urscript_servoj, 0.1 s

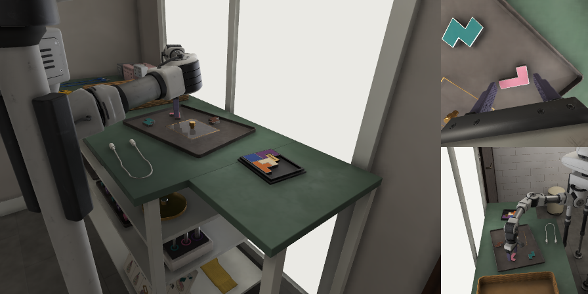R joints 33 98 -93 67 -81 91 -82, 877 7 34, 0 0 -100, 90 43 0, 77. Torso joints 519. Base. Camera -143 -457 403, 87 23 -43, 27 -96 3
servoj([0.5704, 1.7144, -1.6257, 1.1610, -1.4167, 1.5811, -1.4279])
rq_move(78)
set_torso([0.519])
set_base([0.000, 0.000, 0.0000])

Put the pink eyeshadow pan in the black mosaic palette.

servoj([0.5770, 1.7086, -1.6294, 1.1642, -1.4203, 1.5746, -1.4274])
set_base([0.000, 0.000, -0.0003])
